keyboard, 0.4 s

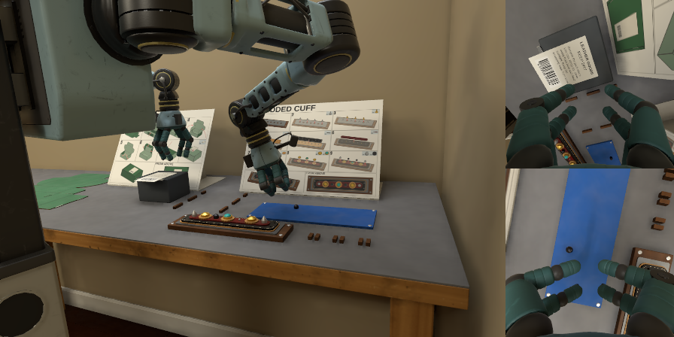R 57 237 812, 33 94 -7, -20 -1 -98, 19, tips 19 -18 109, 19 17 109, -19 18 109, -19 -17 109. L -251 153 1034, 0 100 0, 69 0 73, 40, tips 19 28 131, 19 -28 131, -19 -28 131, -19 28 131. Base. Camera 293, -1 20 98, 100 6 0

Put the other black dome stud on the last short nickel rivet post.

R> d38 f15 w15 e8 x1
